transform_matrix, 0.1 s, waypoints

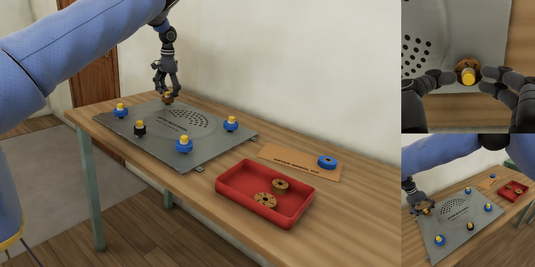R 843 242 47, 1 0 -100, 0 100 0, 38, tips 0 -31 159, 15 30 160, -15 29 160. Base. Camera 140 -768 466, 60 66 -45, 76 -65 6
matrix: -1.000 -0.003 0.007 0.843 -0.003 1.000 0.002 0.242 -0.007 0.002 -1.000 0.047; gripper: 0.038; thumb: 0.000 -0.031 0.159; index: 0.015 0.030 0.160; middle: -0.015 0.029 0.160
base: 0.000 0.000 0.000

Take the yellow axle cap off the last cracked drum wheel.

matrix: -1.000 -0.011 0.009 0.843 -0.011 1.000 -0.003 0.242 -0.009 -0.003 -1.000 0.047
